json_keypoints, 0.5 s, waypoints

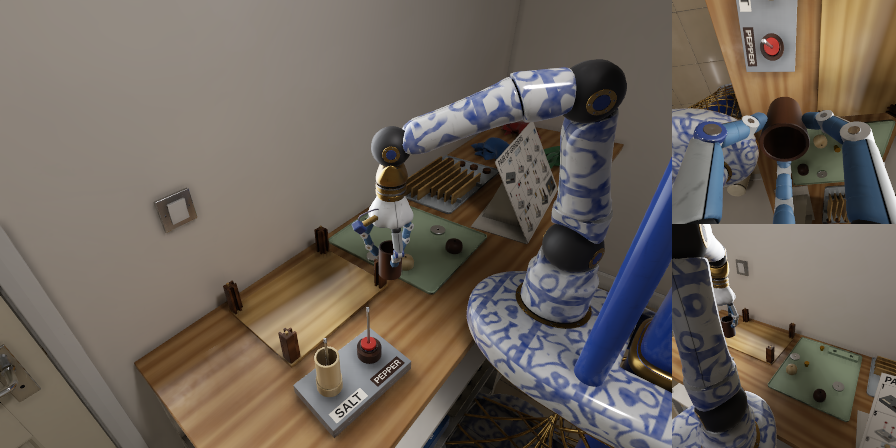R 351 248 272, 0 -2 -100, 81 -59 1, 46, tips 0 -30 146, 27 16 146, -28 16 146. Base. Camera -47 794 812, 59 -58 -56, -72 -69 -6
{"arm": {"points": [351.3, 249.6, 392.0, 324.6, 267.2, 271.8, 377.6, 228.3, 272.3], "thumb": [0.0, -29.7, 146.2], "index": [26.7, 15.7, 145.7], "middle": [-27.7, 16.0, 146.2]}, "base": [0.0, 0.0, 0.000]}

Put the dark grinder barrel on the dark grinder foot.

{"arm": {"points": [333.7, 349.9, 384.1, 312.6, 364.0, 264.1, 353.9, 333.8, 264.2], "thumb": [0.0, -17.6, 142.3], "index": [11.5, 6.9, 140.1], "middle": [-12.3, 6.9, 140.5]}, "base": [0.1, 0.0, 0.000]}
